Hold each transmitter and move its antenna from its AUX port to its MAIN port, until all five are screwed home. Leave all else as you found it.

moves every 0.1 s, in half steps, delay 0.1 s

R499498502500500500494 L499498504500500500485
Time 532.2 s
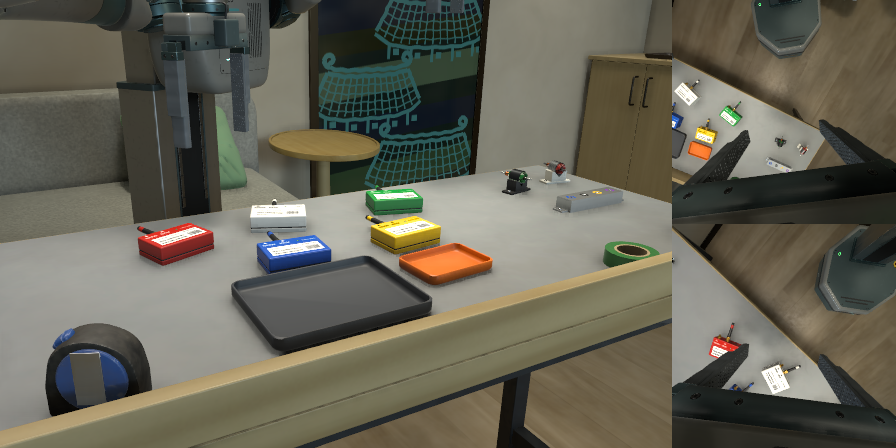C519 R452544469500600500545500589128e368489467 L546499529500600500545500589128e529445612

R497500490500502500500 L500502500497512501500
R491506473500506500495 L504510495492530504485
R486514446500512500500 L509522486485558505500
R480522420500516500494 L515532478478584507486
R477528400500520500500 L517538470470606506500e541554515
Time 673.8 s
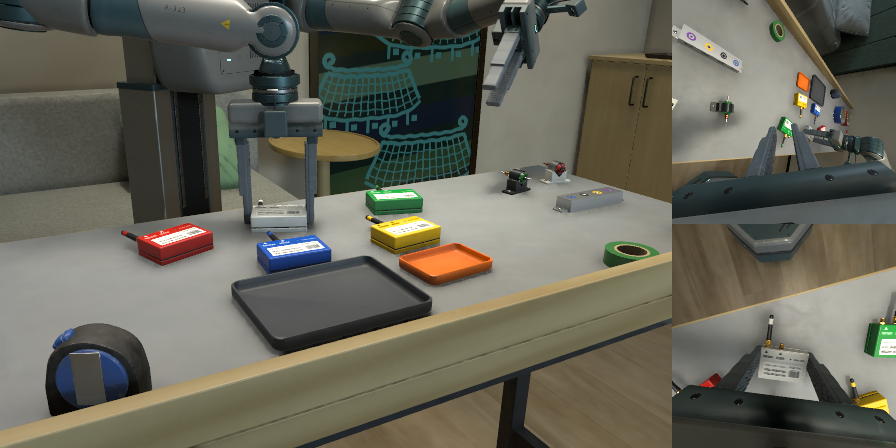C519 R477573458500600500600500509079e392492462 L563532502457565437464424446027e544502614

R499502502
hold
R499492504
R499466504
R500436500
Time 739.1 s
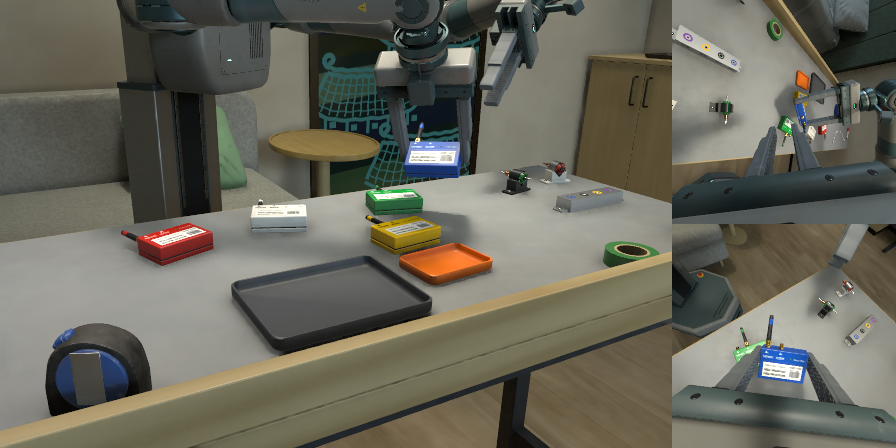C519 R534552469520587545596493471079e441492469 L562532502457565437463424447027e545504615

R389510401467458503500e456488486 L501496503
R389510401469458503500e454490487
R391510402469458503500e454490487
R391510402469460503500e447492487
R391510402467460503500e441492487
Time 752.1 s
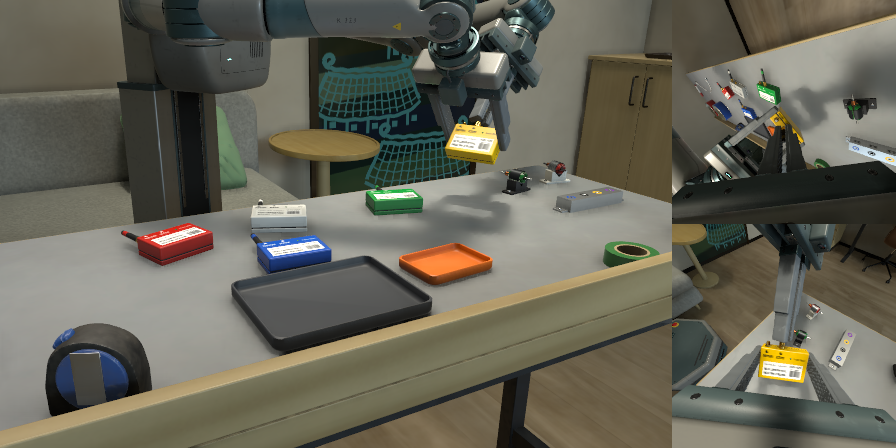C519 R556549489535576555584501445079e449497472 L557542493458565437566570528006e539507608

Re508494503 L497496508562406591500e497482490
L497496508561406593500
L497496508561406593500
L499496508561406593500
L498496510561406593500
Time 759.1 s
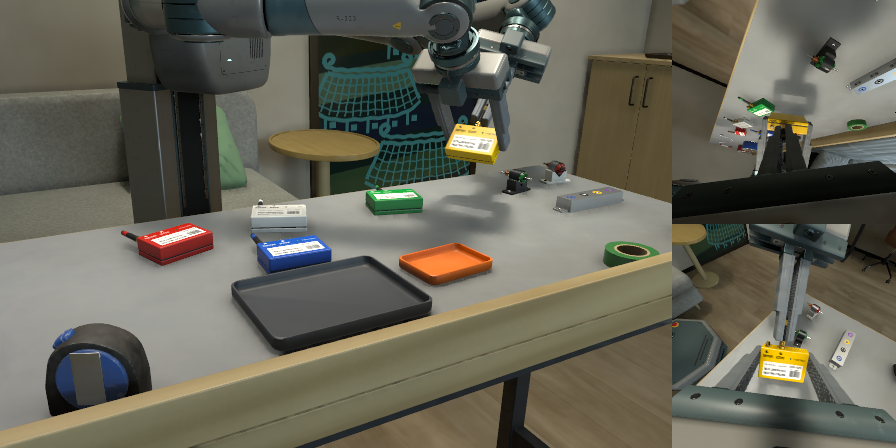C519 R556549489535576555584502445079e449496472 L557541493458565437591530470006e539506608

L495498507566402597500
L495498507566402597500
L495498507566402597500e494486493
L495498507566402597500e493486495
L497496509565402596500e499486491
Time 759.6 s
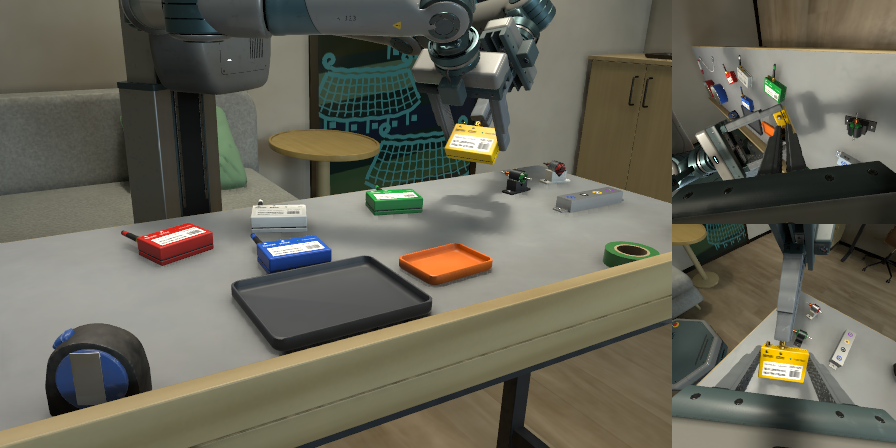C519 R556549489534576555584502445079e449496472 L557541493457565437546576546006e539506608

L497496509565402596500
L495496509565402596500
L495498509566402597500
L495496507566402597500
L495496507566402597500
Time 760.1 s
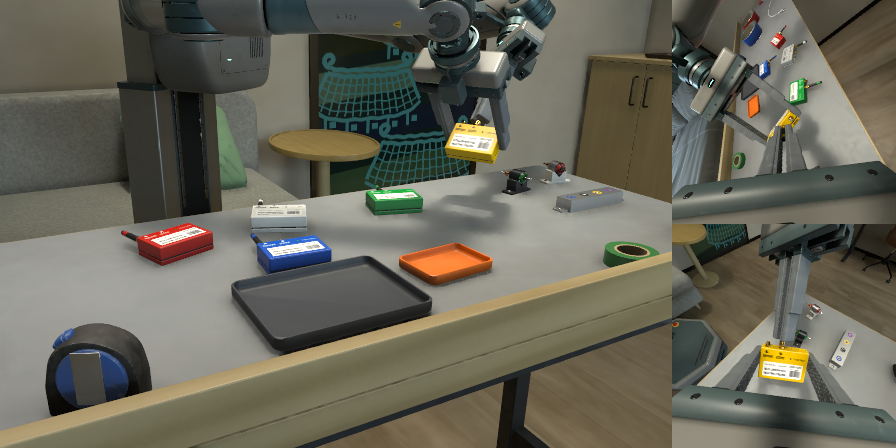C519 R556549489534576555584502445079e449495472 L557541494458565437457547577006e540505609

L495496507565400596500
L495496507565400596500
L497496508565400596500e498490495
L497496508562406591500
L497496508545432568500
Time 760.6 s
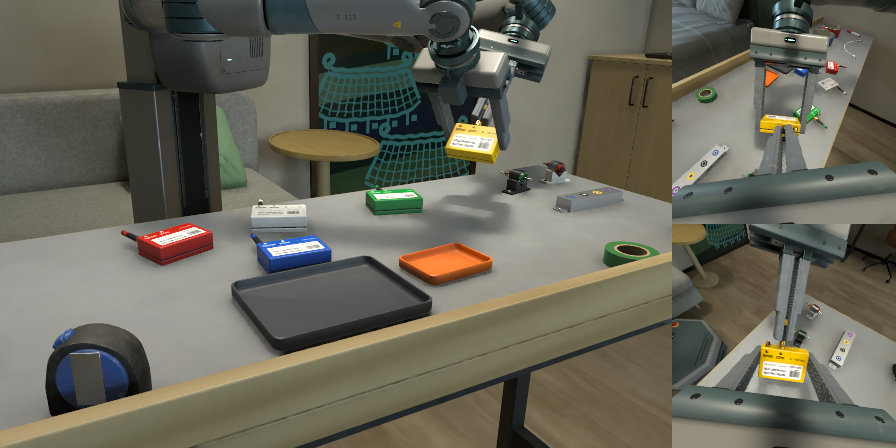C519 R556549489535576555584501445079e449495472 L557541494457565437410471532006e540505609

L497496508526460539500
hold
hold
hold
hold
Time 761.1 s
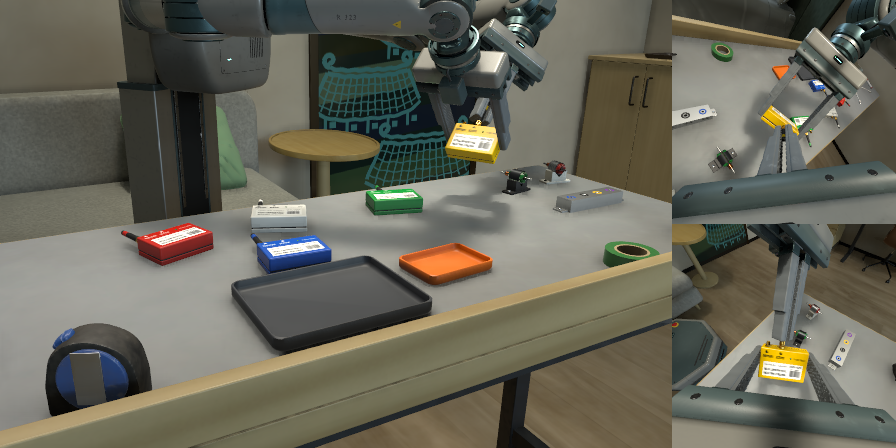C519 R556549489535576555584501445079e449495472 L557541494457565437418442496006e540504609

L498498506500500500515
hold
hold
hold
L494496504496506494500
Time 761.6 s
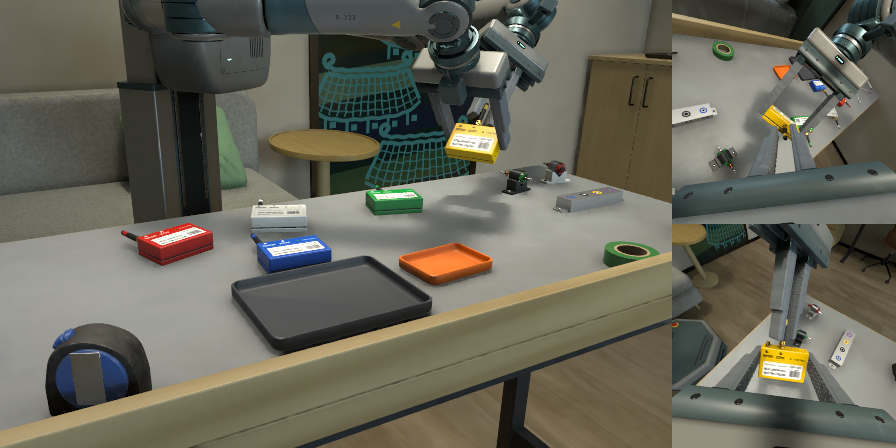C519 R556549489535576555584501445079e449495472 L557541494457565437419442496021e540504609

L494496504479530471500
L495498502461558443500
L497498503448580421500
L495498502441592412500
L494498504438596409500
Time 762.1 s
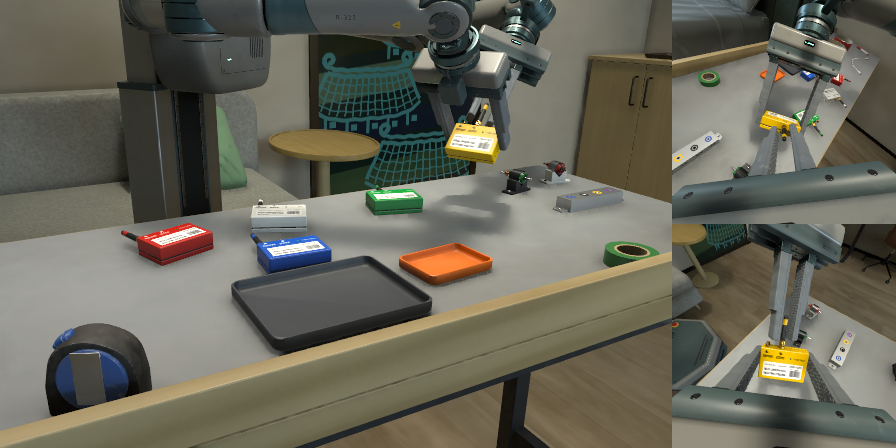C519 R556549489535576555584501445079e449495472 L557541494457565437410471531021e540505609

L496498505437598406500
L496498505435598405500
L496496505435598405500
L496498505435596405500e500498496
L496496505437596406500
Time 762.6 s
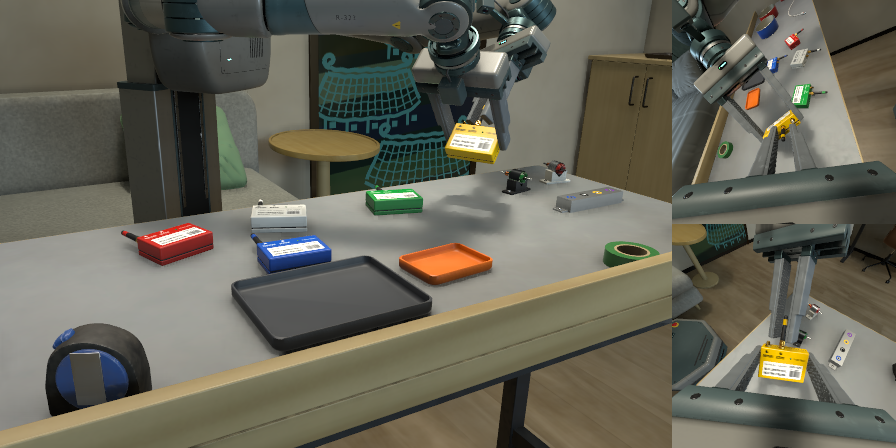C519 R556549489535576555584501445079e449495472 L557541494457565437454544577021e539505608

L498496506437596406500
L498496506437598406500
L496498505437598406500
L496498505435598405500
L496498505435598405500
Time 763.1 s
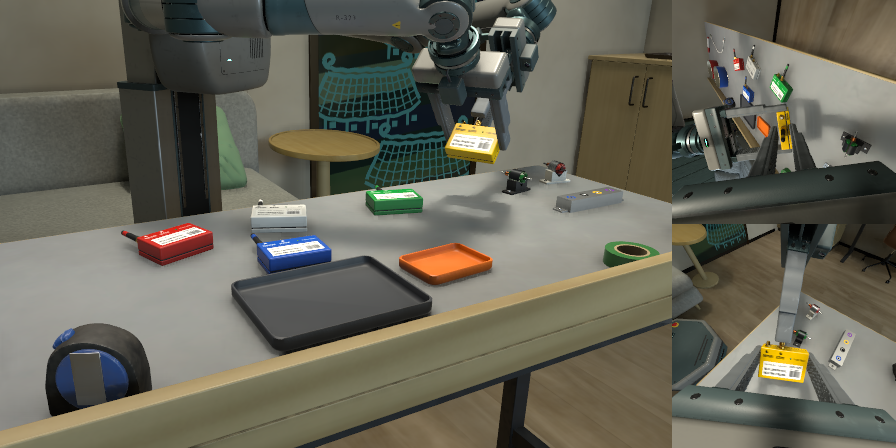C519 R556549489535576555584501445079e449495472 L557541494457565437542576550021e539505608

L496496505435596405500
L496496505437596404500
L496496505437596404500
L498498506437596404500e495492490
L496498505437598406500
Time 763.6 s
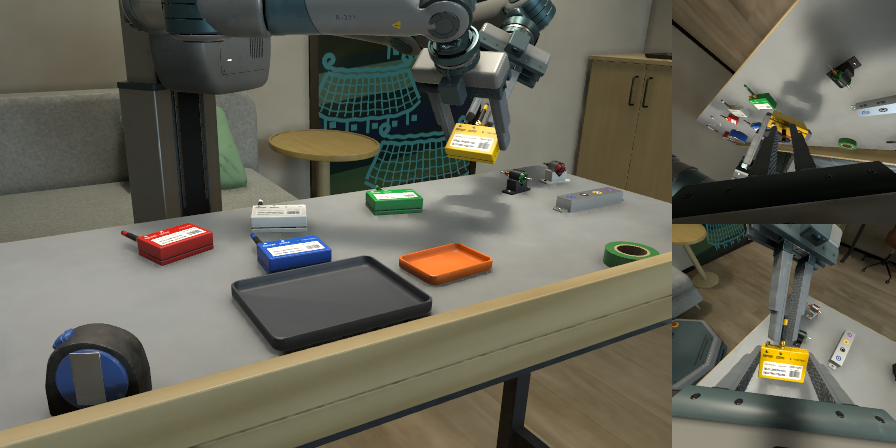C519 R556549489535576555584501445079e449495472 L557541494457565437590535476021e539506608

L498498506437598406500
L498496506437598406500
L498496506435598405500
L496498505435596405500
L496498505435596405500
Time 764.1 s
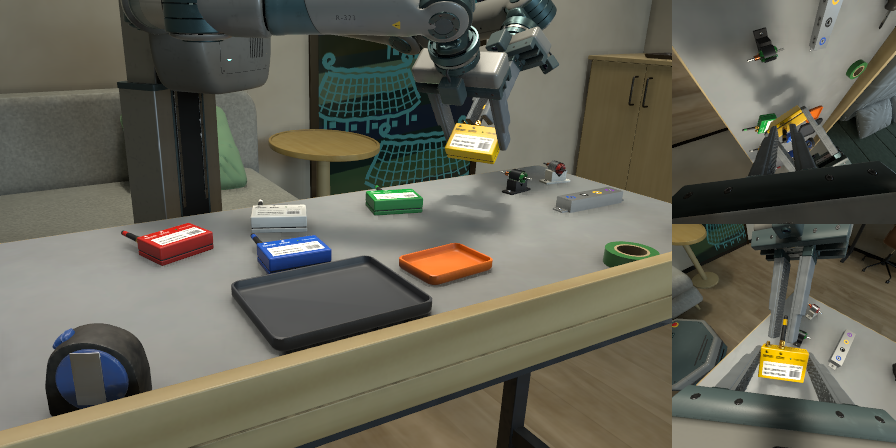C519 R556549489535576555584501445079e449495472 L557541494457565438552462424021e538506607

L498498506435596405500
L498498506437598406500e492490493
L496496505438594409500
L497496503449576426500
L498496506464554446478
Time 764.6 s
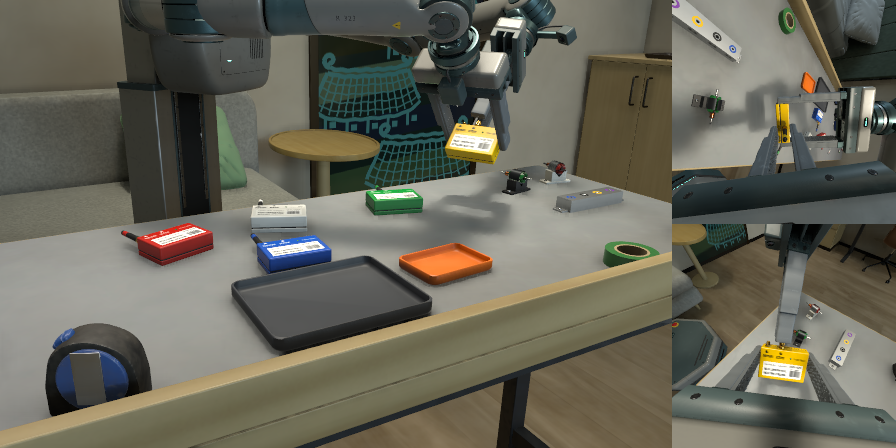C519 R556549489535576555584501445079e449496472 L557542494457565437460424449021e539507608

L496496505480532469500
hold
hold
L498498506501498503500
L498498506519470528500
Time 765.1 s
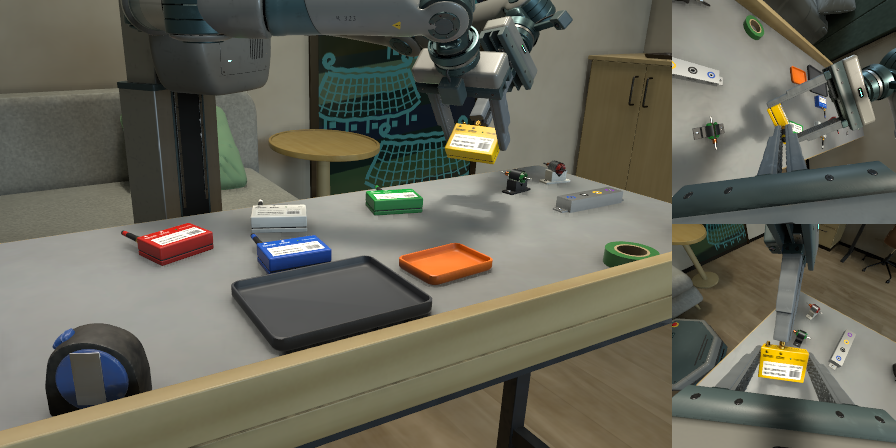C519 R556549489535576555584501445079e449496472 L557541494457565437444427462006e539507608

L498498506539442557500
L498498506554418580500
L496498505561406589500
L495498507563402594500e500490494
L497498508565402595500
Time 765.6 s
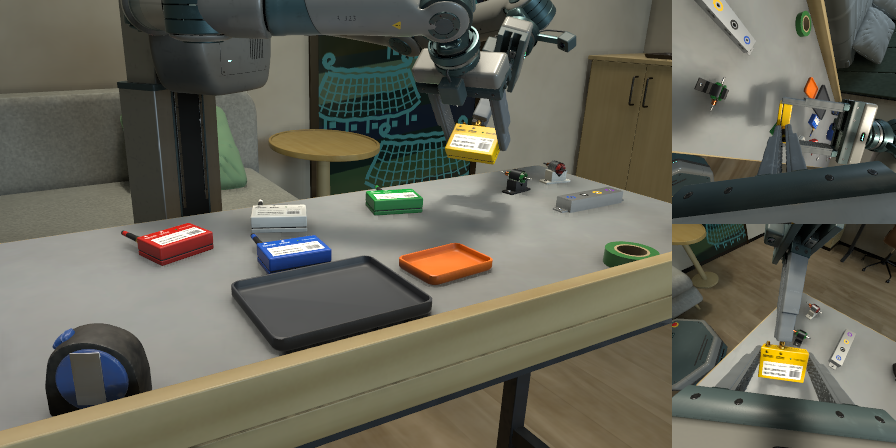C519 R556549489535576555584501445079e449496472 L557541493457565437500430428006e538507607

L497498508565402596500
L498498506565402596500
L496498505565400596500
L496498505566400597500
L495498507566400597500
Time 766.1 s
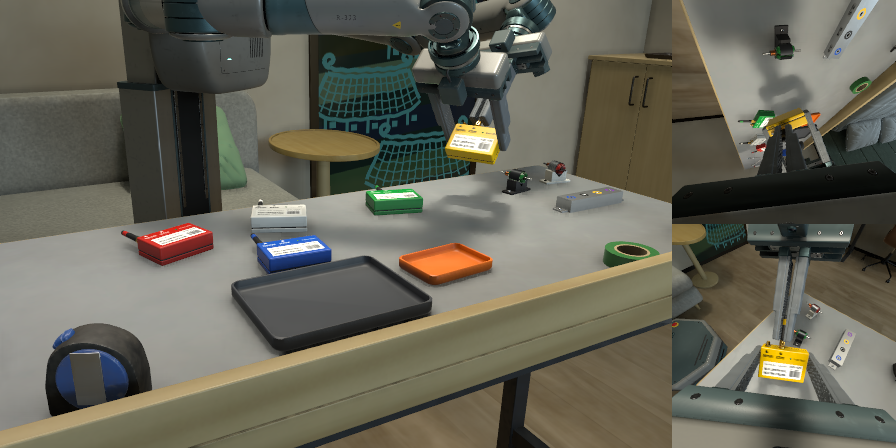C519 R556549489535576555584501445079e449495472 L557541493457565437578491438006e539506608

L495498507565402596500
L495498507565402596500
L495498507565402596500e497486490
L495498507566402597500
L497498508566402597500
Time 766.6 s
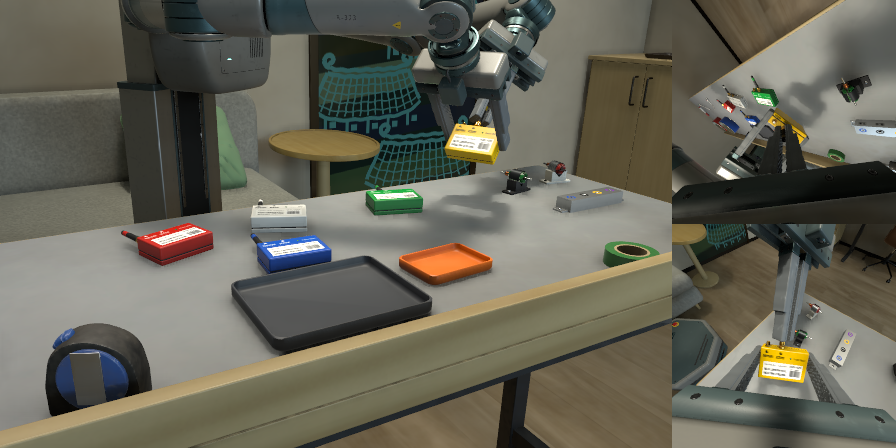C519 R556549489534576555584502445079e449495472 L557541493458565437579561509006e539507608

L497498508565402596500
L497496508565402596500
L497496508565400596500
L497496508565400596500
L497496508565402596500
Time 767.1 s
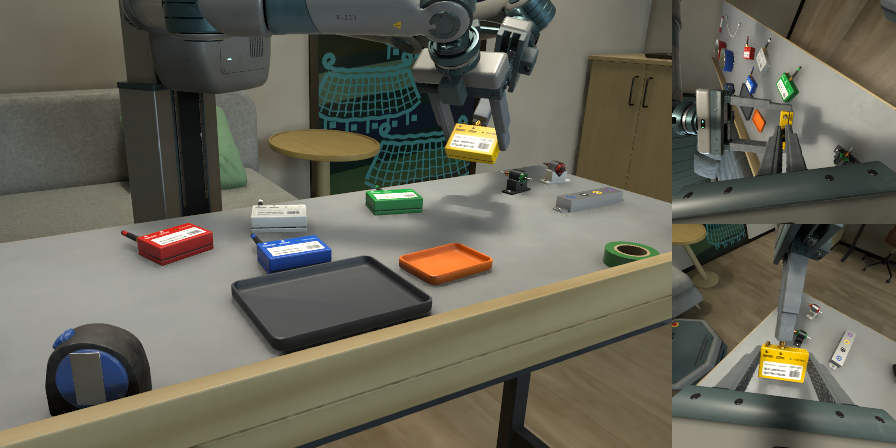C519 R556549489534576555584501445079e449495472 L557541494458565437502570571006e539506608

L497496508565402596500
L497496508565402596500e496486492
L497496508565400596500
L497496508565400596500
L497496508565400596500
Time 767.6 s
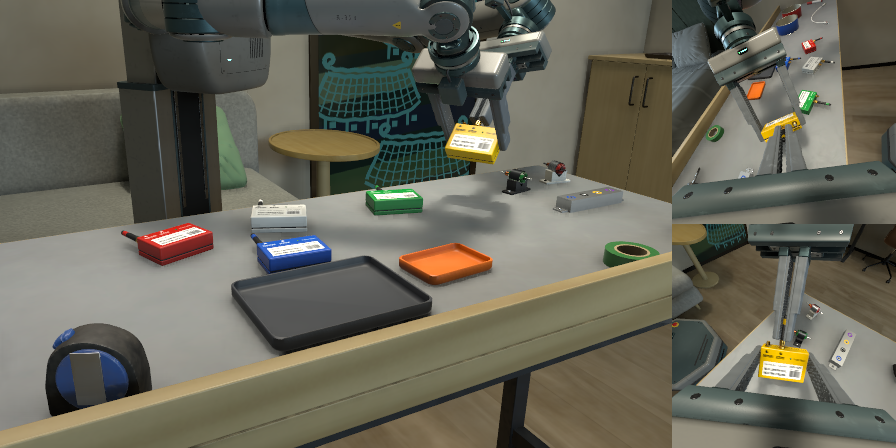C519 R556549489535576555584501445079e449495472 L557541494458565437423511563006e540505609

L497496508565400596500
L498496506561406593500
L498496506545432568500
L498496506526460539500
hold
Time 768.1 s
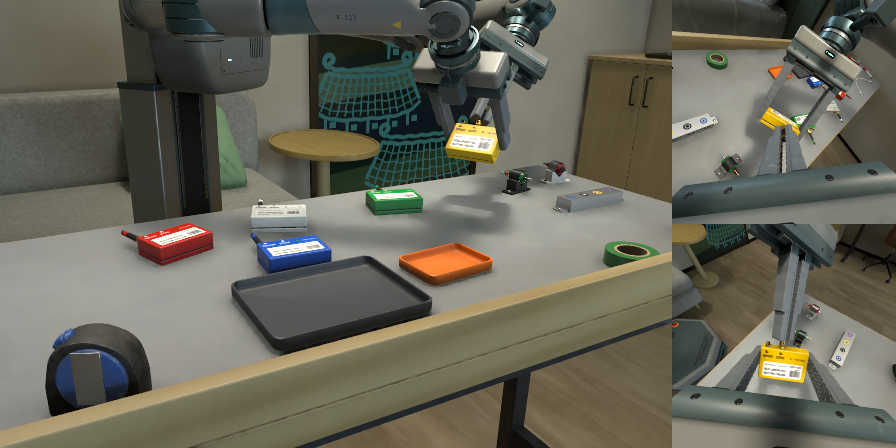C519 R556549489535576555584501445079e449495472 L557541494457565437416446502006e540505609

hold
L497498508501498503500
hold
hold
L497496508500500500515
hold
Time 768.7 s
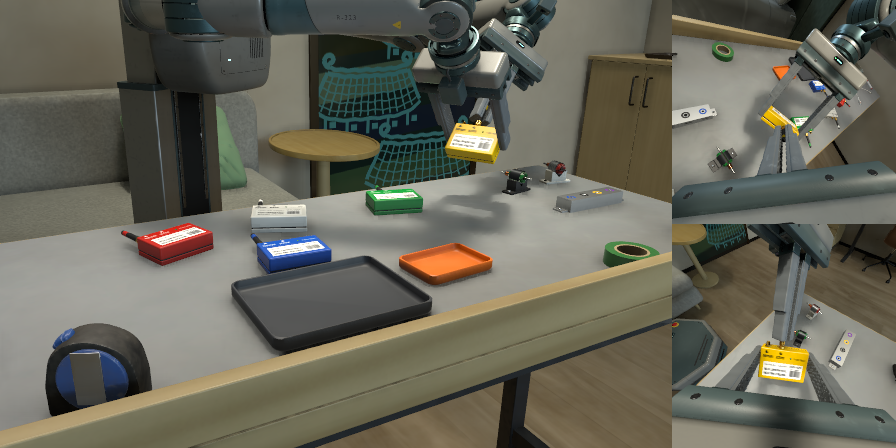C519 R556549489535576555584501445079e449495472 L557541494457565437418442496006e540505609

hold
hold
L497498503496506494500
L497498503481530472500
L495498502461558443500
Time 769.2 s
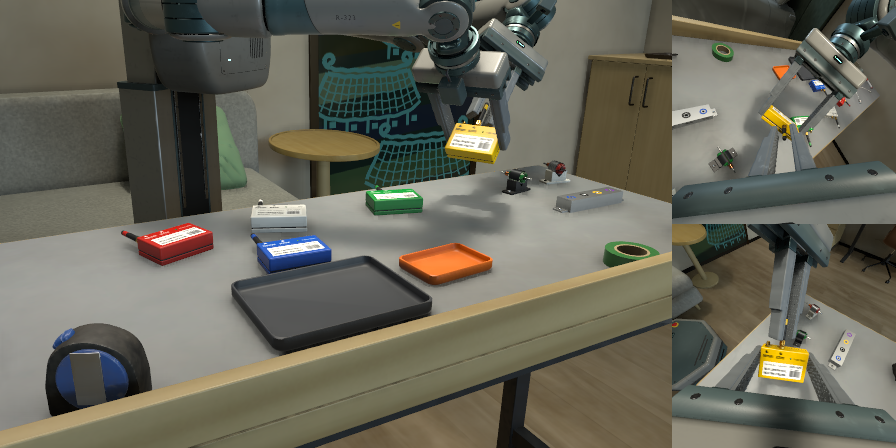C519 R556549489535576555584501445079e449495472 L557541494457565437417444498021e540505609

L495498502448580421500
L496500505439592411500
L496498505438596409500e490490488
L496498505437598406500
L498496506437596406500
